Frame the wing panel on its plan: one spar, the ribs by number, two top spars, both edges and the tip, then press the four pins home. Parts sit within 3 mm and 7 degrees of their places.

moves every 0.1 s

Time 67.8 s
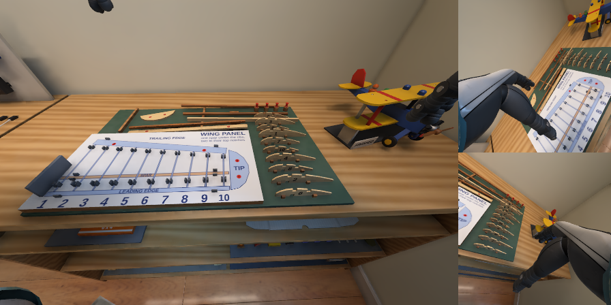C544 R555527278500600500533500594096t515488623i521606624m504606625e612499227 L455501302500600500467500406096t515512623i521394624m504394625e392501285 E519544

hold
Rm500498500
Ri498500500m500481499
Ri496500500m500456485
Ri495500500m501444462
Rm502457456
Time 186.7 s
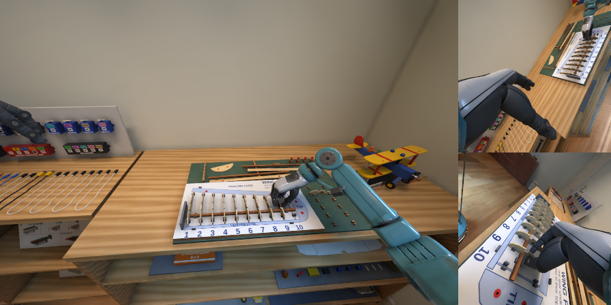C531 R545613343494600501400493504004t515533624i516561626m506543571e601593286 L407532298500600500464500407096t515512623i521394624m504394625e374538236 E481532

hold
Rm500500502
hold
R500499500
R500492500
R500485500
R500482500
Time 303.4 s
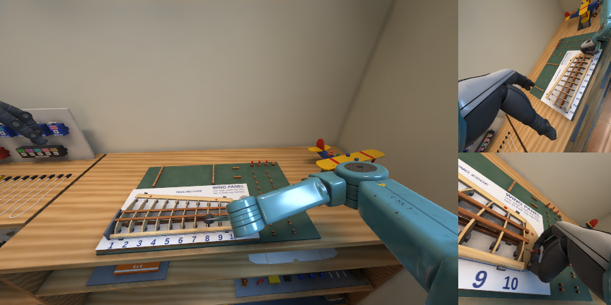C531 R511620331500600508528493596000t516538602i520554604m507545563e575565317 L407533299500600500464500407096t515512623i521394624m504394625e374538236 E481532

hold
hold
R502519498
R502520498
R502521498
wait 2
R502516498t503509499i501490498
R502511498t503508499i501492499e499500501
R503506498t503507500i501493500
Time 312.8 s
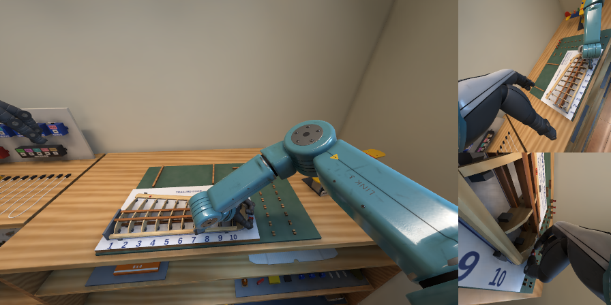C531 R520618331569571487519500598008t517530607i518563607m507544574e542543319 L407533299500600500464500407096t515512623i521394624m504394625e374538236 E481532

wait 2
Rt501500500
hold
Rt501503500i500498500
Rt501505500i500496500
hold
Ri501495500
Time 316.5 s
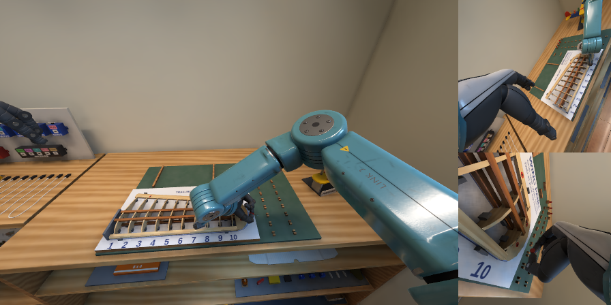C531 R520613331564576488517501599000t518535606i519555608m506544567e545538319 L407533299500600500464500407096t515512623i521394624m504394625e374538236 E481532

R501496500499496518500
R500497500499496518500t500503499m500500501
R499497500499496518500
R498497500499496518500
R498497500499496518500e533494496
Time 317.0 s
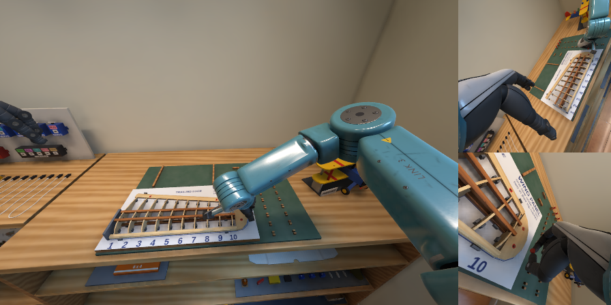C531 R519612331537593490508507599000t517535606i519556608m506544567e563534320 L407533299500600500464500407096t515512623i521394624m504394625e374538236 E481532

R498497500499496518500
R497498500499496518500
R497499499499496518500
R497499499499496517500
R497499500499495517500
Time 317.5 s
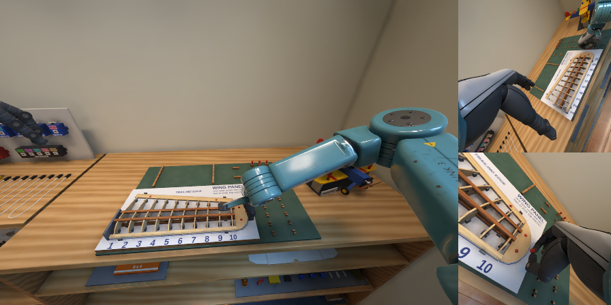C531 R516611331506599490497510599000t517535606i519556608m506544568e581535316 L407533299500600500464500407096t515512623i521394624m504394625e374538236 E481532

R496499500499495518500
R496500500499496518500
R497500500499496518500
R497500499499496518500
R497501499499496518500
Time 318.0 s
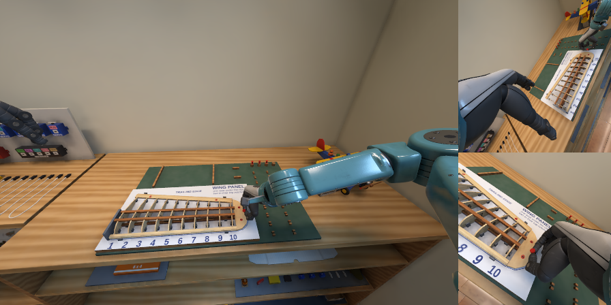C531 R512611331474596488486509599000t517535606i519556608m506544568e598541309 L407533299500600500464500407096t515512623i521394624m504394625e374538236 E481532

R496502500499496518500
R497502500499496518500e521511484
R497502500499496518500
R497501500499496518500
R497502500499496518500
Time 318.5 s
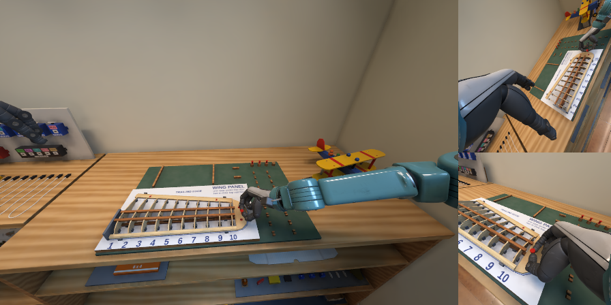C531 R509611331445582483476504597000t517535606i519556608m506544568e609548301 L407533299500600500464500407096t515512623i521394624m504394625e374538236 E481532

R498502500500496518500
R498503500500496518500
R499503501499496518500
R500503500499496517500
R500501499499497511500
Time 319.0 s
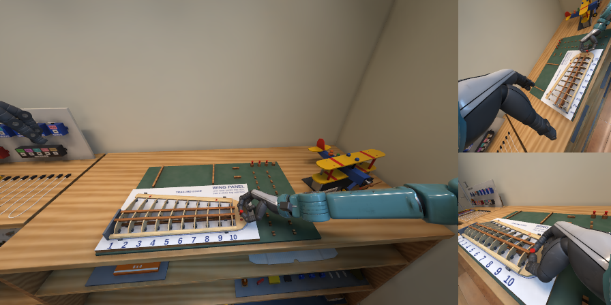C531 R508612330424561477469497595000t517535606i519556608m506544568e614556294 L407533299500600500464500407096t515512623i521394624m504394625e374538236 E481532

hold
hold
hold
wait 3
R500502500502500496500
R501503500503500491500
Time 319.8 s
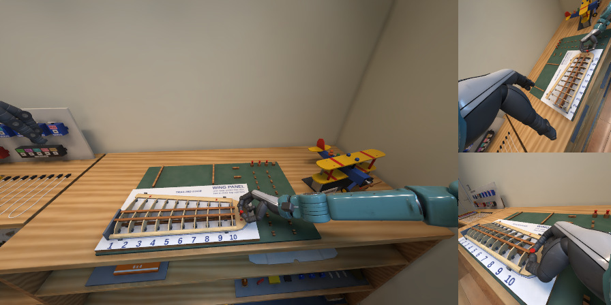C531 R508612330425562477469497595000t517535606i519556608m506544568e614557294 L407533299500600500464500407096t515512623i521394624m504394625e374538236 E481532

R501504499503500489500
R501505499503501490500
R501503499502500493500
R501501500501500497500
hold
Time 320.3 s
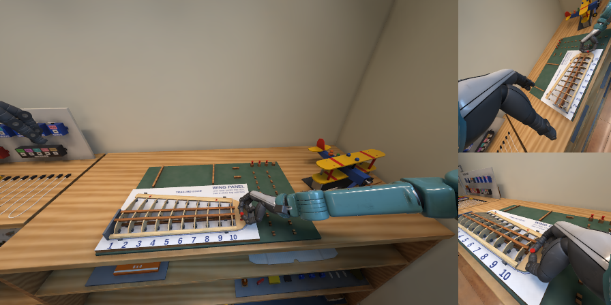C531 R509614330434573480468497595000t517535606i519556608m506544568e613554296 L407533299500600500464500407096t515512623i521394624m504394625e374538236 E481532

hold
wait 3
R499502500
R499503501500500501500
hold
R500501500
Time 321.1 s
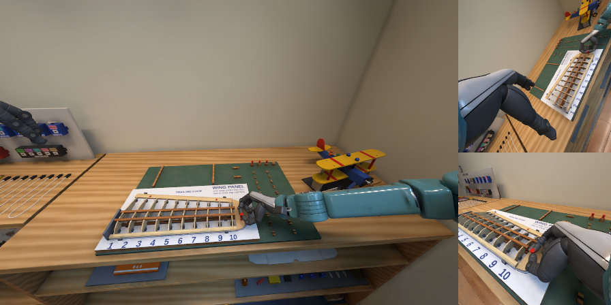C531 R509615330434572480469497595000t517535606i519556608m506544568e613555296 L407533299500600500464500407096t515512623i521394624m504394625e374538236 E481532

hold
hold
hold
R500501500
R500502500
hold
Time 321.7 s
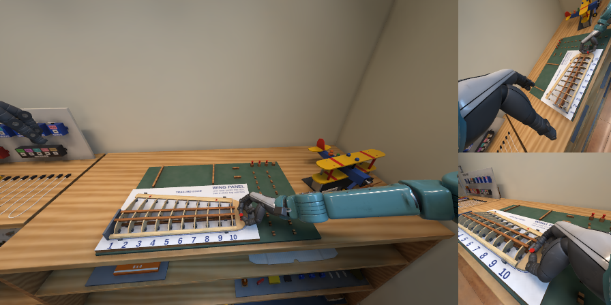C531 R509615330434572481469497595000t517535606i519555608m506544568e612555296 L407533299500600500464500407096t515512623i521394624m504394625e374538236 E481532

hold
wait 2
R501500499
R502500499
R502500499
hold
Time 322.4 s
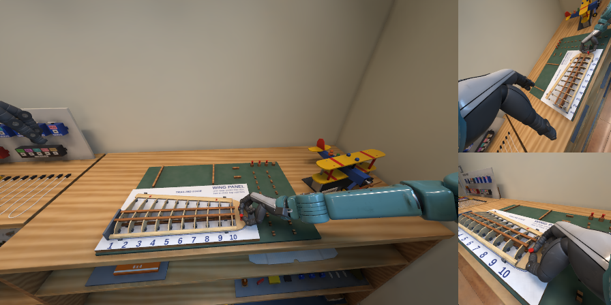C531 R509615330434572481469497595000t517536606i519555608m506544568e613555296 L407533299500600500464500407096t515512623i521394624m504394625e374538236 E481532

hold
hold
hold
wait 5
R501501500
hold
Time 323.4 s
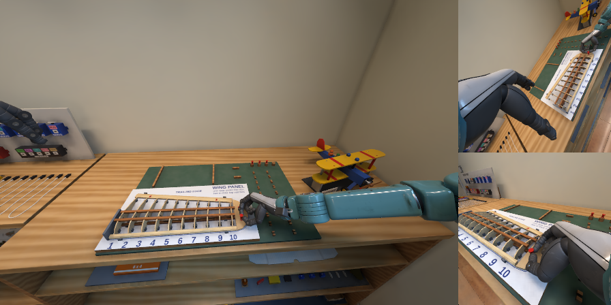C531 R509615330434572481469497595000t517536606i519555608m506544568e613555296 L407533299500600500464500407096t515512623i521394624m504394625e374538236 E481532

R502501501
Rt500502499i500498499
Rt500500501i500499501m500500507
Rt500503501i500498500
R500500500t500503501
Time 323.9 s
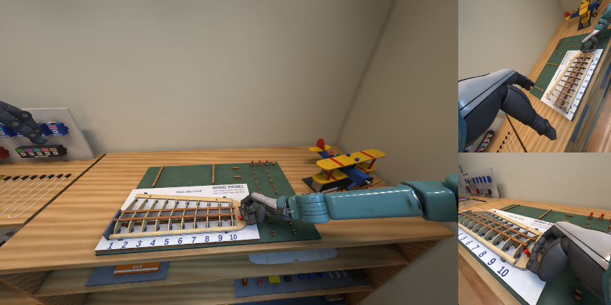C531 R510615330434572481469497595000t518538606i519552608m507544573e613555295 L407533299500600500464500407096t515512623i521394624m504394625e374538236 E481532

Rt500500501i500503500
R502498500503502495500t500493502i499509500
R503495500506504489500t500490502i499511500
R503492500508505485500
R502492500509505484500t500496500
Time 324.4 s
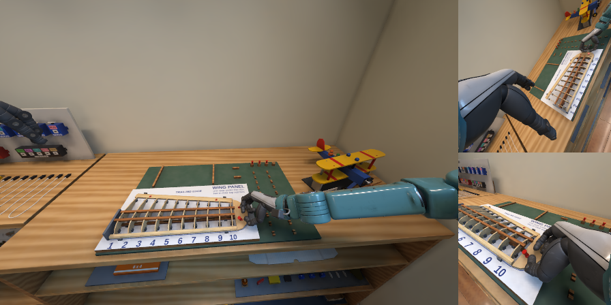C531 R511614331443582489473493596007t517531608i518562608m507544574e612553296 L407533299500600500464500407096t515512623i521394624m504394625e374538236 E481532

R500493499509505484500t500499498
R499494499508505484500
R498494499508505484500e478493520
R497495498509505484500e472492523
R495496498509505483500e467495525
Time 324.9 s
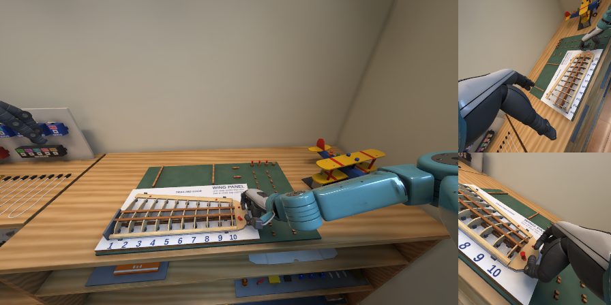C531 R512611331469595508478485596008t517531606i518564608m507544574e603550305 L407533299500600500464500407096t515512623i521394624m504394625e374538236 E481532

R495497498509505483500e463497524
R495497497509505484500e460498522
R495498497509506484500e456498521
R494499497509506484500
R494499498509505484500
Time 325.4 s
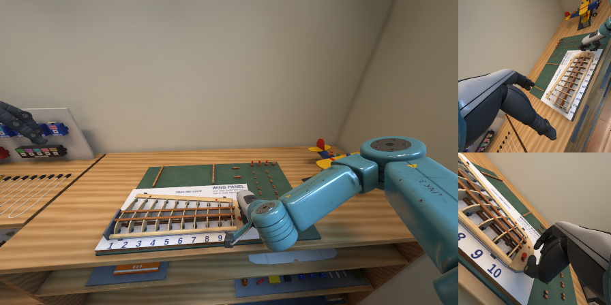C531 R510610330500597526482475595008t517531606i518564608m507544574e581549317 L407533299500600500464500407096t515512623i521394624m504394625e374538236 E481532

R495501498509505483500
R495501498509506484500
R496501498506504489500
R498501499502502495500
Re495497501
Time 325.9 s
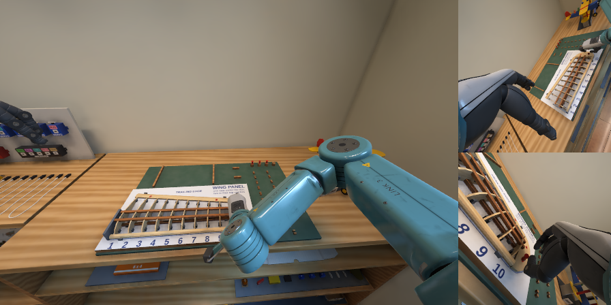C531 R509610329523590536483467593008t517531606i518564608m507544574e564551321 L407533299500600500464500407096t515512623i521394624m504394625e374538236 E481532

hold
hold
hold
hold
R499506500501500496500
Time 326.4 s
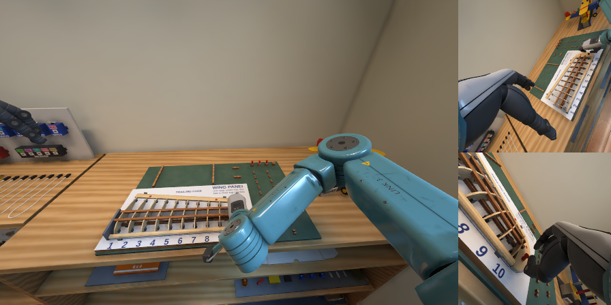C531 R509610329524590536483467593008t517531606i518564608m507544574e563550321 L407532298500600500464500407096t515512623i521394624m504394625e374538236 E481532

R498513500501500492500
R500513501
R503510502500500498500
R503506502
R502504501
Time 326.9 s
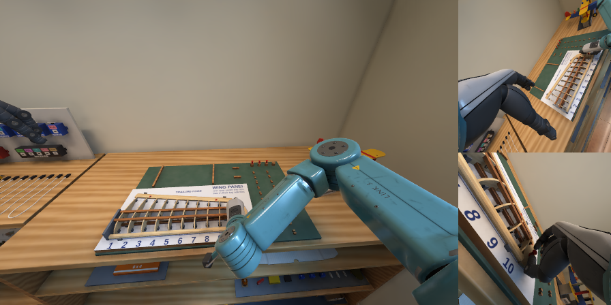C531 R509615330530588537480468593008t517531606i518564608m507544574e560553321 L407532298500600500464500407096t515512623i521394624m504394625e374538236 E481532

hold
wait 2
Rt500505500i500495500
hold
Ri500495500
Ri501495500
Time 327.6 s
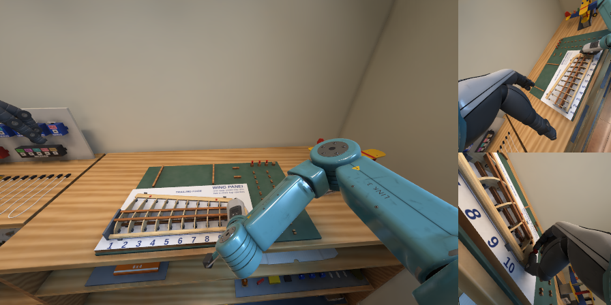C531 R510616330530588537480468593002t518535606i518559608m507544574e560553321 L407532298500600500464500407096t515512623i521394624m504394625e374538236 E481532

Ri501495500
Rt500497500i500499500
Rt500500498i500499498m500499499
Rt501502498i500498498m500500497
Rt501504498i501495498
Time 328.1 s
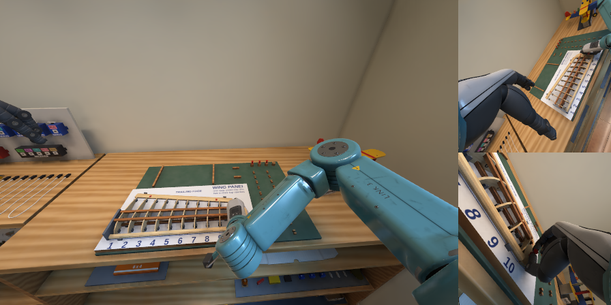C531 R510615330530588537480468593000t517535605i519556607m507544573e560553321 L407532298500600500464500407096t515512623i521394624m504394625e374538236 E481532

Rm500500497
Rt500503499m500500497
Rt500504499m500500497
Rm500500497
R500500501498501502500t500505498m500500497
